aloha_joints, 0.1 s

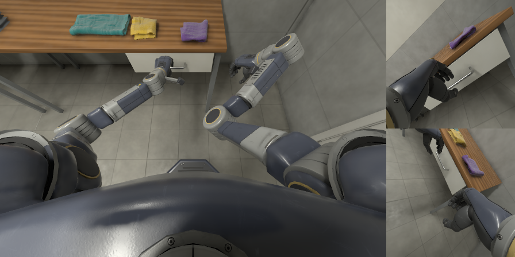R joints -28 49 62 89 -7 -102 -72, 540 -206 815, 0 0 -100, 76 64 0, 37, tips 15 21 124, 20 73 125, 4 73 125, -13 73 122, -27 75 109. L joints 40 48 -91 80 -14 -39 72, 647 120 759, 49 -5 -87, -86 9 -50, 30, tips 15 -25 124, 21 -69 125, 4 -69 125, -13 -70 122, -27 -72 109. Torso joints 491. Base. Head 0 69. Camera 90 1 1325, 36 0 -93, 0 -100 0
[0.705, 0.834, -1.587, 1.395, -0.237, -0.676, 1.255, 0.31, 0.015, -0.025, 0.124, 0.021, -0.069, 0.125, 0.004, -0.069, 0.125, -0.013, -0.070, 0.122, -0.027, -0.072, 0.109, -0.482, 0.855, 1.088, 1.561, -0.131, -1.776, -1.263, 0.39, 0.015, 0.021, 0.124, 0.020, 0.073, 0.125, 0.004, 0.073, 0.125, -0.013, 0.073, 0.122, -0.027, 0.075, 0.109, 0.491, 0.000, 0.000, 0.000, -0.001, 1.201]

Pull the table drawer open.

[0.577, 0.781, -1.490, 1.220, -0.448, -0.646, 1.419, 0.31, 0.015, -0.025, 0.124, 0.021, -0.070, 0.126, 0.004, -0.070, 0.125, -0.013, -0.070, 0.122, -0.027, -0.072, 0.109, -0.483, 0.854, 1.089, 1.561, -0.130, -1.776, -1.263, 0.38, 0.015, 0.021, 0.124, 0.021, 0.073, 0.125, 0.005, 0.073, 0.125, -0.012, 0.073, 0.121, -0.027, 0.075, 0.109, 0.491, 0.000, 0.000, 0.000, 0.000, 1.199]
